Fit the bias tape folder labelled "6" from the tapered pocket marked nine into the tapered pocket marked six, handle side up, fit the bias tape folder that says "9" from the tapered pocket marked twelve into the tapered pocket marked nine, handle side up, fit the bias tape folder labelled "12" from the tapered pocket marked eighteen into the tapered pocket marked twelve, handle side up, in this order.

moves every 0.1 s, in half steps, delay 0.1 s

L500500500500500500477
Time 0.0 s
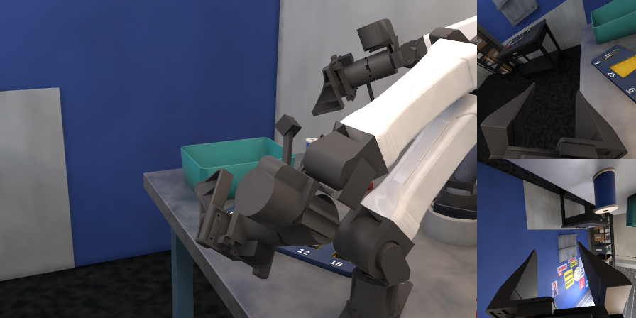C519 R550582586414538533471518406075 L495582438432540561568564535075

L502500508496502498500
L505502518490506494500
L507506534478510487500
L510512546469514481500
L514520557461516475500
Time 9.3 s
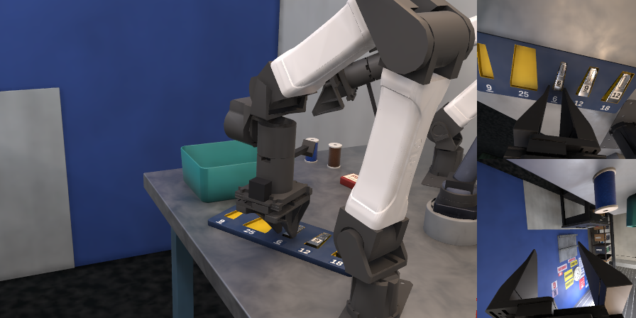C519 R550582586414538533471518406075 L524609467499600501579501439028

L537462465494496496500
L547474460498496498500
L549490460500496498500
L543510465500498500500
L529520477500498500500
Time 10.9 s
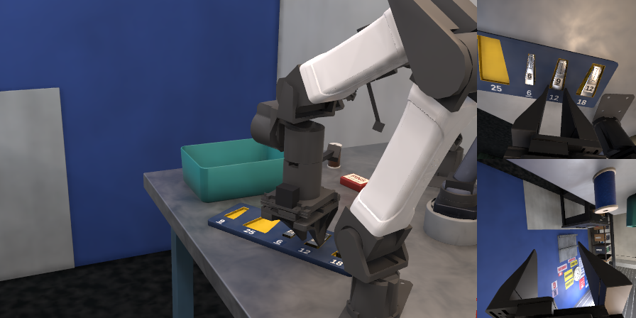C519 R550582586414538533471518406075 L534610460499600501579501439028

hold
hold
L496506502500498500472
hold
hold
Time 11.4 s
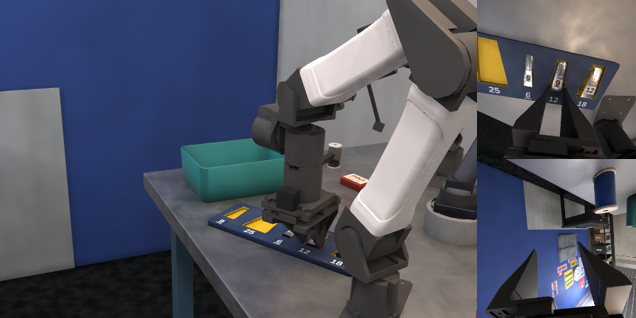C519 R550582586414538533471518406075 L534610460500600500579500439019

L498504502500500502500
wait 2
L498496496498500502500
L496486492494500502500
L482474499492504504500
L464464513492506506500
L439466532492506506500
L418472549492506508500
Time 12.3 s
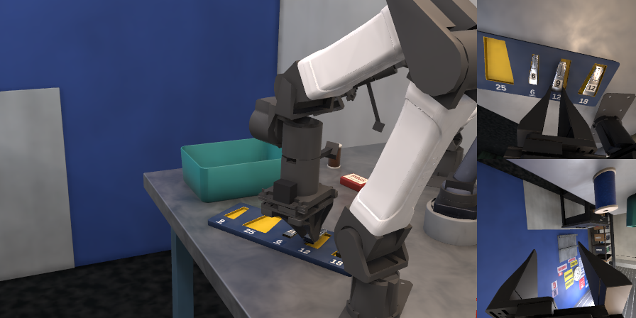C519 R550582586414538533471518406075 L531606462498600499579501438019

L402480559492506508500
L396488562492504508500
L394496562490504508500
L398502560490504506500
L408508557490502506500
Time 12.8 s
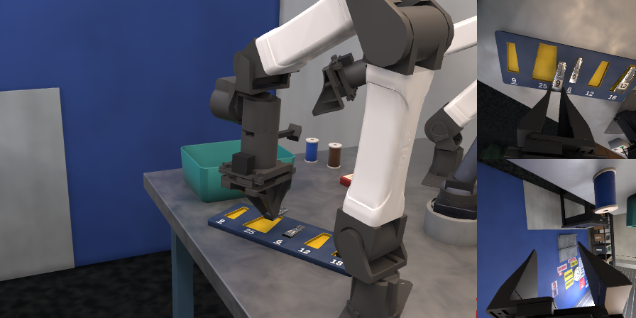C519 R550582586414538533471518406075 L512603473495600495579501438019

L422510549
L441514538494502504500
L457514527
L476516513
L486514506
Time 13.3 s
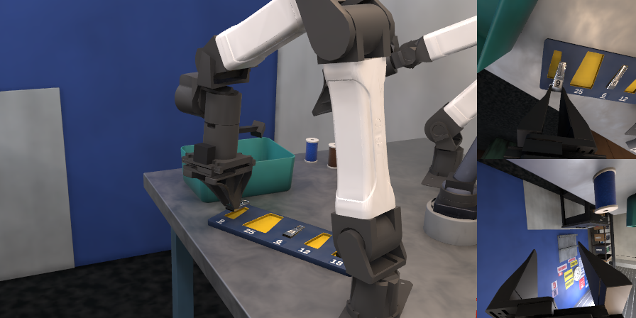C519 R550582586414538533471518406075 L499605482492599492579501438019

L494510500498500502500
hold
hold
hold
L498512506500498502500
L500518512502494502500
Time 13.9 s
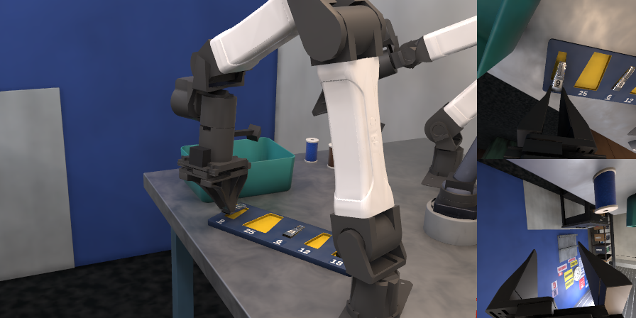C519 R550582586414538534471518406075 L499606483492599491578500438019

L503520516
L505514520502494502500
L507508524504496500500
L509504524504500498500
L507504522510502494500
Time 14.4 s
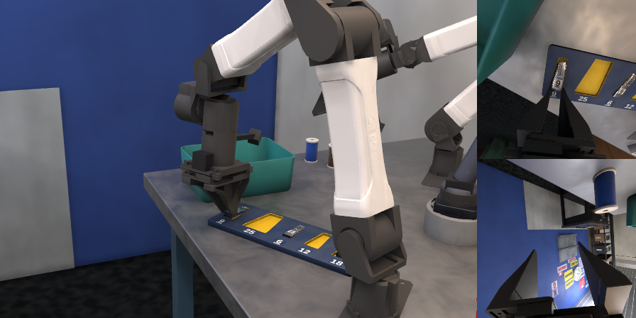C519 R550582586414538533471518406075 L500609485493599491579500439019

L505506518516504491500
L502510512520504489500
L502512506520504489500
L500510502
L496508496508502494500
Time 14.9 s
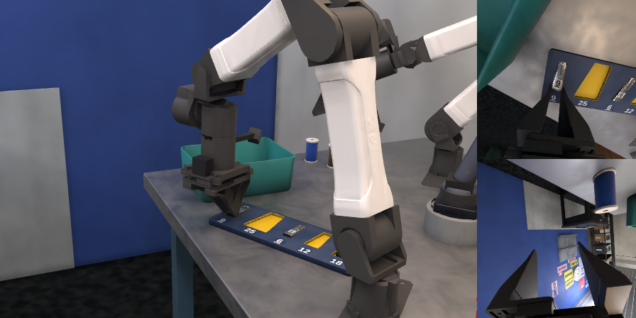C519 R550582586414538534471518406075 L501610486498600498579501439019

hold
hold
L498502496498502500510
L500500494496502500509
hold
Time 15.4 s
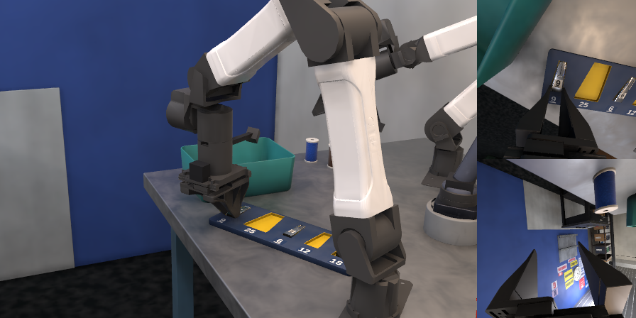C519 R550582586414538533471518406075 L501610486500600501579500438029

L498498494
L502490492
L508480486496500498524
L525474477
L543470463498498500500
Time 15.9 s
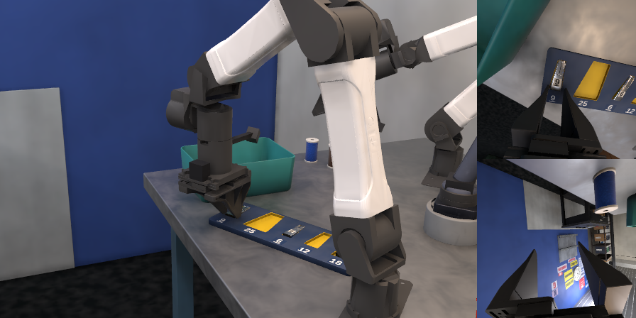C519 R550582586414538533471518406075 L501609485500600500579500438047

L568472446
L586478431
L597484421496498498500
L599492415
L601496413
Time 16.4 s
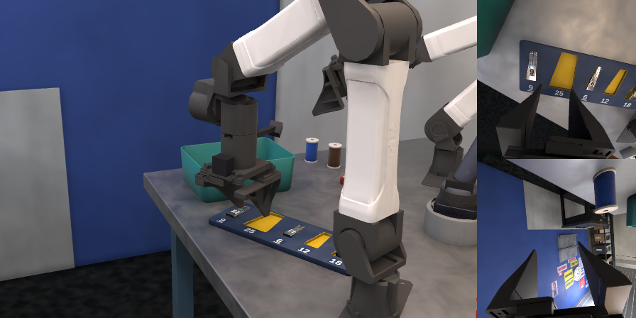C519 R550582586414538534471518406075 L514604475499600501578501438052

L603500412496498498500
L601506413496498498500
L597510415
L587516425496498498500
L572516436496498498500
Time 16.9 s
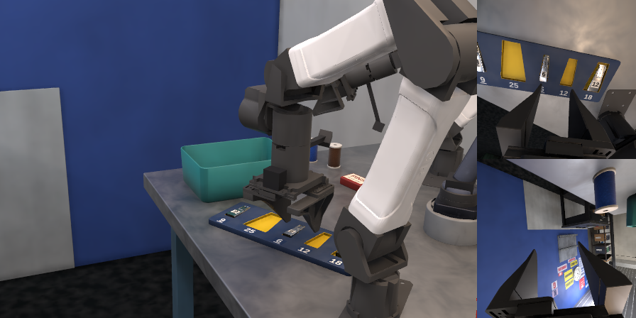C519 R550582586414538533471518406075 L531604462499600501577501436052

L500500500500500500500
hold
hold
hold
R500500500
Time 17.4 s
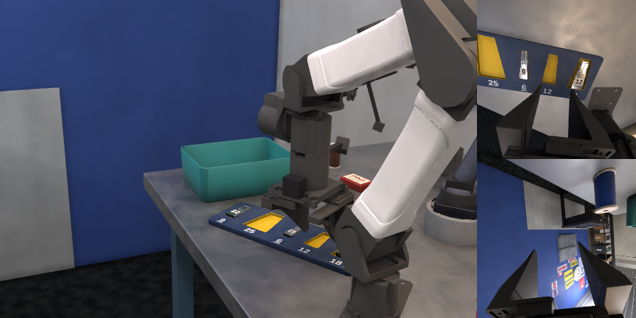C519 R550582586414538533471518406075 L535605459500600500578500437052

hold
L498496502502518502500
L500494498502540502481
L500492498502568502500
L498492498502592504500
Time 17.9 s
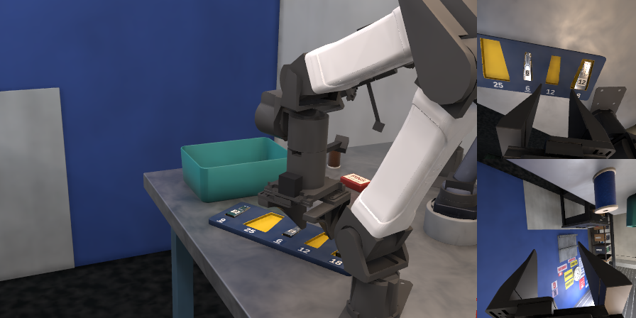C519 R550582586414538533471518406075 L535604459500600501573501431037

L496494502502612504500
L496494504502624504500
L494496506502630504500
L494498504502632504500
L492500504502632504500
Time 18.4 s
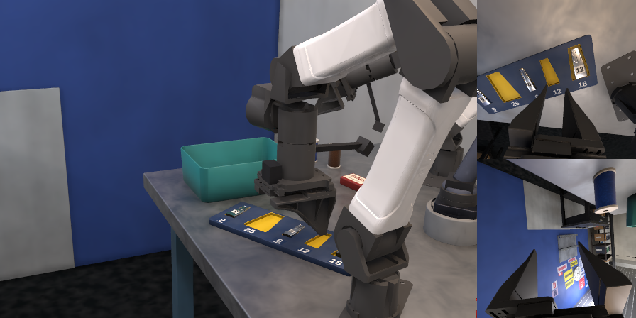C519 R550582586414538533471518406075 L535603460500600501521501402033

L492500504502632504500
L490500506502632502500
L490500506500630502500
L490500506500630502500
L492500506500630502500
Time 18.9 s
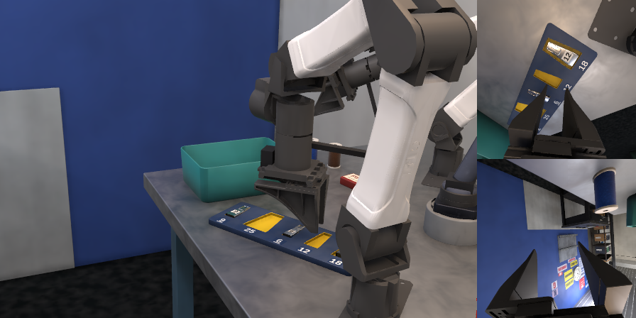C519 R550582586414538533471518406075 L535603461500600501450501414033

L494500504502630502500
L494498502500630502500
L496498502500630502500
L498500500500628502500
L502500494500626502500
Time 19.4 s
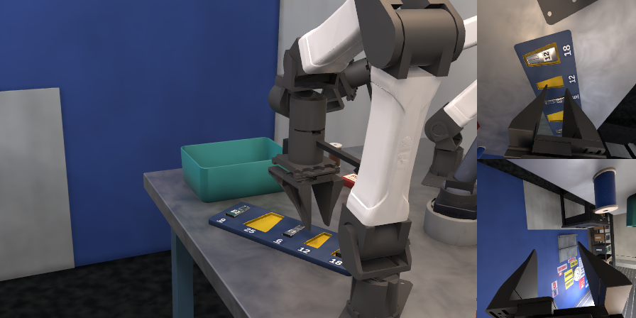C519 R550582586414538533471518406075 L535603462500600501405500470033

L506500488498622502500
L513502480498614502500
L517504475498602502500
L523508471498588502500
L527510469500572502500
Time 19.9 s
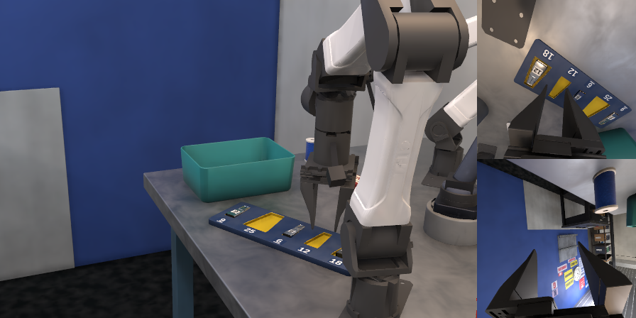C519 R550582586414538533471518406075 L538603460500600501405500531033

L527514471500556502500
L525516475500538502500
L519516481
L513514484
L508512492502502502500
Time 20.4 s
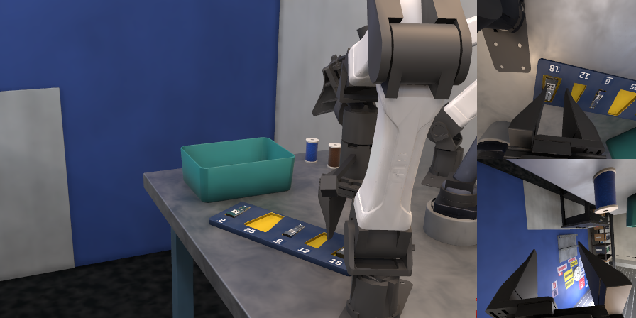C519 R550582586414538533471518406075 L544606454500600500421500562033

hold
hold
hold
hold
L498508504504496502500
L500514504506494502500
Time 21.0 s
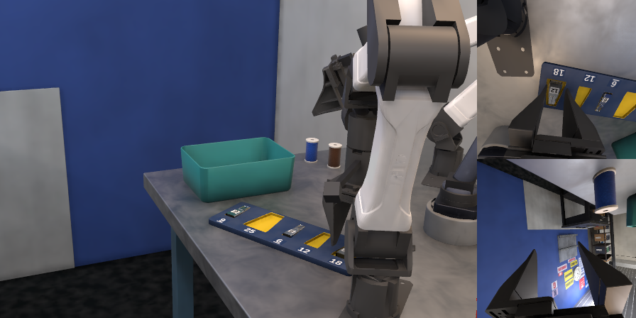C519 R550582586414538533471518406075 L545607453500600500422500562033

L500518502
L500516502504496502500
hold
L498506504
L498504502
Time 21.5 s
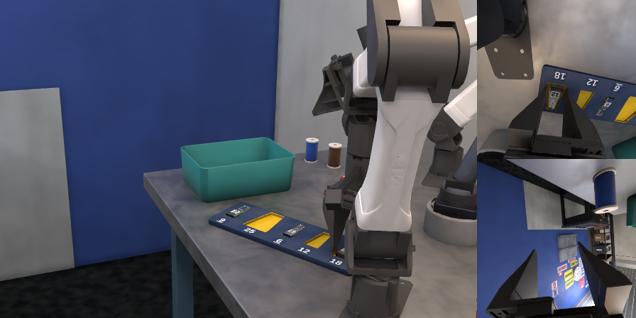C519 R550582586414538533471518406075 L545610452499600501421499561033

hold
hold
hold
L500500504500498502467
hold
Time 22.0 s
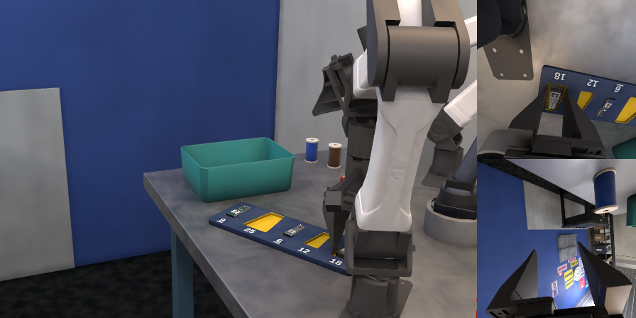C519 R550582586414538533471518406075 L545610452499600501421499561024

hold
hold
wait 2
L494488494496502502500
L488474490492504506500
L472458499488508508500
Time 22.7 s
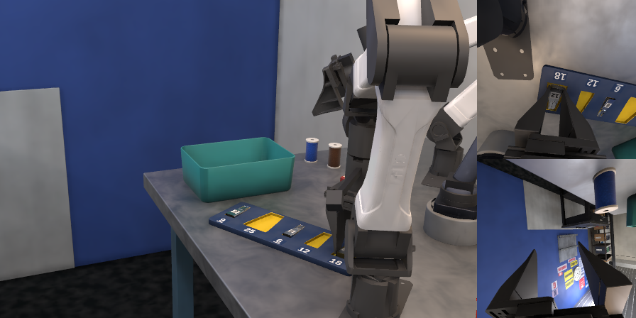C519 R550582586414538533471518406075 L545609453499600501420499561023

L453448514486512512500
L435460532488510514500
L424480545490508514500
L433502540492504512500
L449516530494502508500
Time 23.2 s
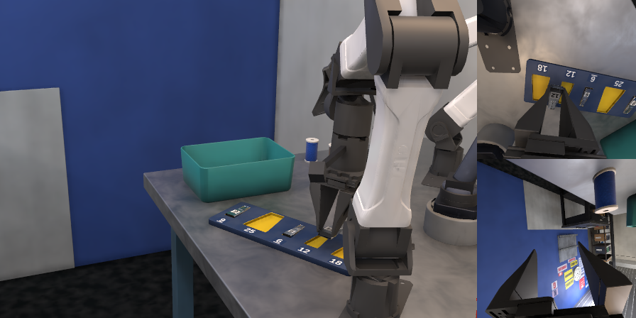C519 R550582586414538533471518406075 L536603458494600494421499561023

L469520517496500506500
L486518508496500504500
hold
hold
hold
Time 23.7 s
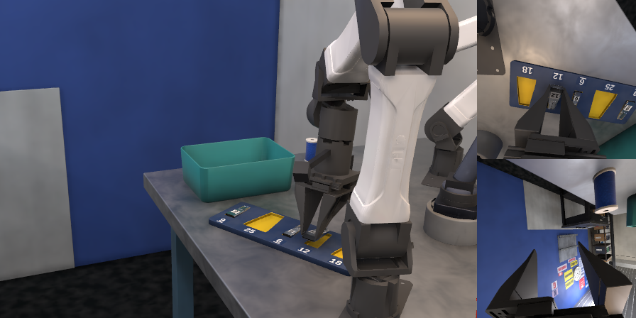C519 R550582586414538533471518406075 L532606460492599491421499561023

hold
L500508504502502500500
L504514506
L508516508502500500500
L514512514504496498500
L515508519504496498500
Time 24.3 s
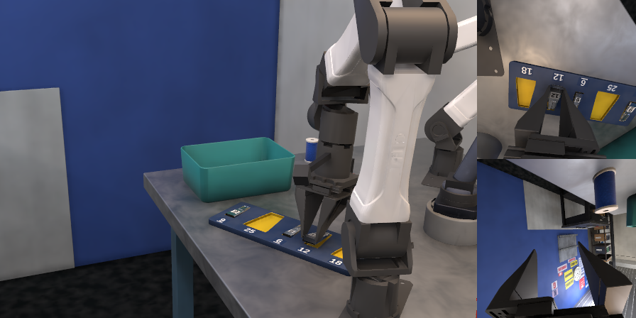C519 R550582586414538533471518406075 L533608460492599491421499562023

L517508523506498496500
L513510522510500492500
L507512518514504488500
L504514512518504487500
L504514508519504485500
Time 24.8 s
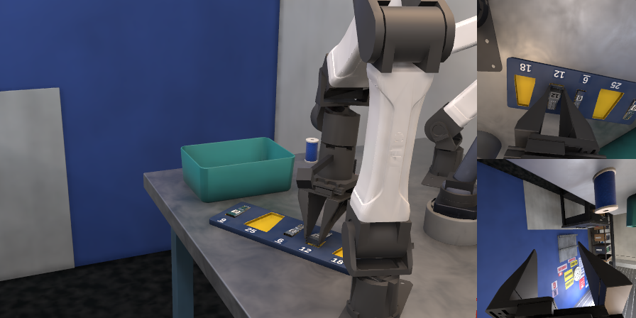C519 R550582586414538533471518406075 L534609462494600495421499561023

L502510504
L500506500
L500504500
L500502500502502498500
L500502500
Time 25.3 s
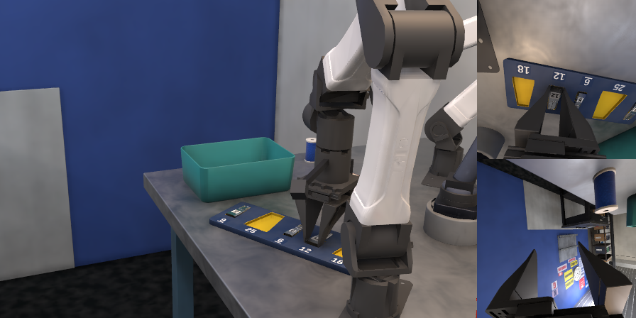C519 R550582586414538533471518406075 L534610461499600501421499561023

hold
L500502500500502500510
L500500496500502500505
L498498494500502498505
L498496494
L500494494498500498500
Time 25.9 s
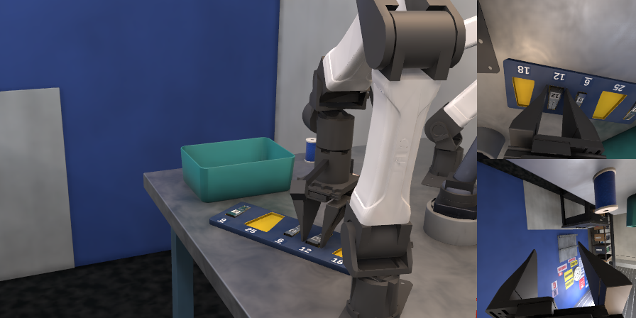C519 R550582586414538533471518406075 L534610461499600501421499561032

L502486492496502500500
L500474490496502500540
L494460494504502504540
L486450500514502508522
L478440507524504513500
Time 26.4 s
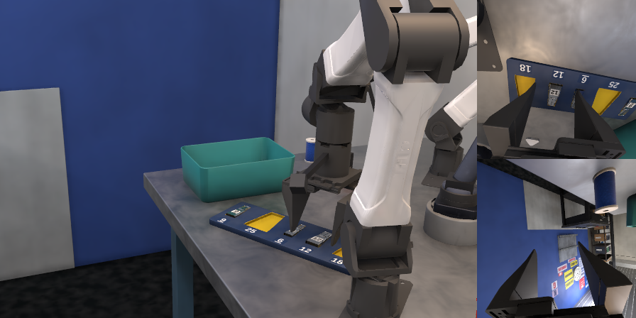C519 R550582586414538533471518406075 L533605461498600504421496561072

L467434517533506515500
L457432529539506515500
L453432536544508514500
L449434538544508514500
L448434542545508516500
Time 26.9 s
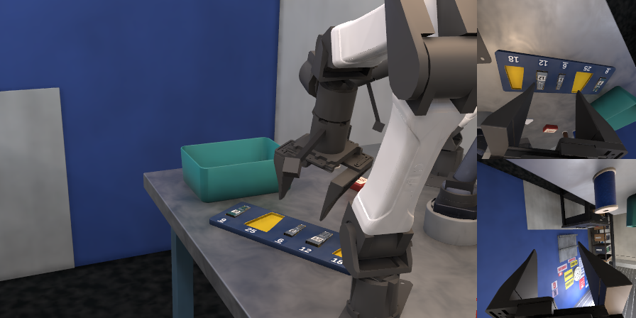C519 R550582586414538533471518406075 L526593465490596527422475558075

L455438536542506513500
L463444531536504511500
L475456523526502509500
L485468516518502505500
L494480510512502502500
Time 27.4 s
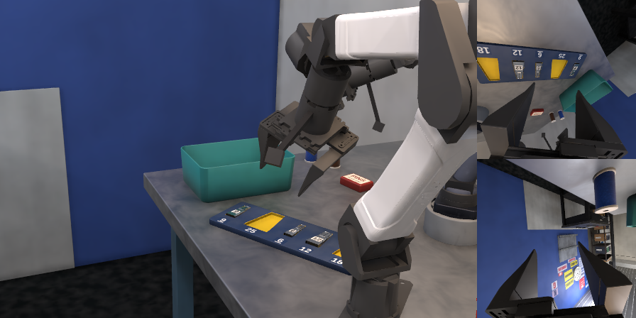C519 R550582586414538533471518406075 L520584469483588545425459551075

hold
L500492506
hold
hold
hold
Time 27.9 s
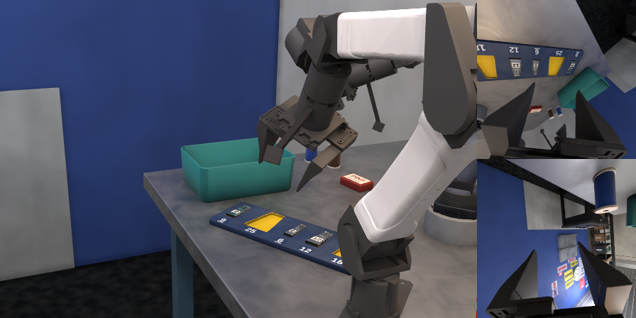C519 R550582586414538533471518406075 L519583469483587547425458550075

hold
hold
hold
hold
hold
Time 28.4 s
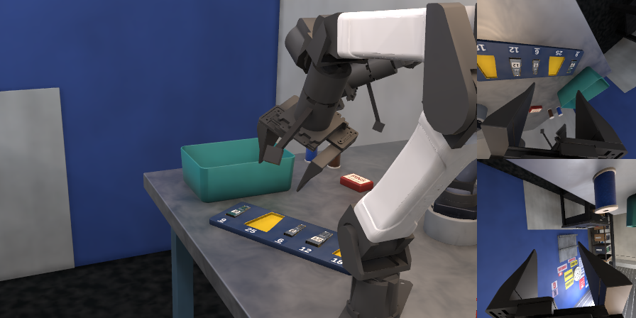C519 R550582586414538533471518406075 L519583469483587547425458550075

done
